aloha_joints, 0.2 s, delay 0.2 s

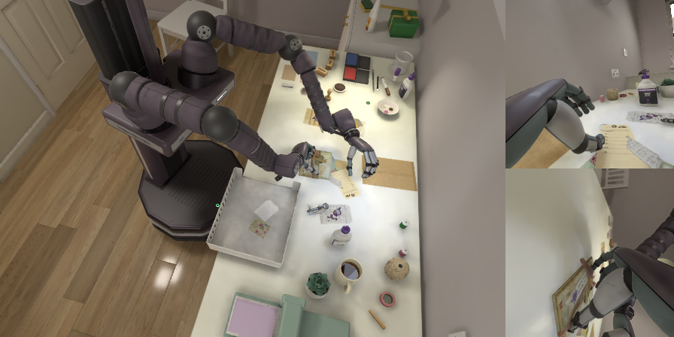R joints -2 76 6 96 -98 -31 -45, 602 148 13, 54 49 -69, -67 74 0, 70, tips 15 -16 140, 15 101 141, 7 35 80, -9 32 70, -22 32 63. L joints 43 90 36 64 -112 -37 49, 788 163 46, 35 -72 -60, -76 16 -63, 50, tips 15 -9 140, 21 -75 141, 4 -75 141, -12 -75 136, -28 -77 121. Torso joints 539. Camera 786 -651 1131, -28 48 -83, 86 52 0
[0.746, 1.572, 0.630, 1.124, -1.952, -0.652, 0.852, 0.44, 0.015, -0.009, 0.140, 0.021, -0.075, 0.141, 0.004, -0.075, 0.141, -0.012, -0.075, 0.136, -0.028, -0.077, 0.121, -0.030, 1.323, 0.110, 1.670, -1.707, -0.537, -0.791, 0.61, 0.015, -0.016, 0.140, 0.015, 0.101, 0.141, 0.007, 0.035, 0.080, -0.009, 0.032, 0.070, -0.022, 0.032, 0.063, 0.539]

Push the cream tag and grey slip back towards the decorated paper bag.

[0.813, 1.621, 0.767, 1.305, -1.878, -0.496, 0.613, 0.44, 0.015, -0.009, 0.140, 0.021, -0.075, 0.141, 0.004, -0.075, 0.141, -0.012, -0.075, 0.136, -0.028, -0.077, 0.121, -0.031, 1.328, 0.106, 1.664, -1.710, -0.537, -0.786, 0.61, 0.018, -0.016, 0.140, 0.015, 0.100, 0.141, 0.007, 0.035, 0.080, -0.009, 0.032, 0.070, -0.022, 0.032, 0.062, 0.538]
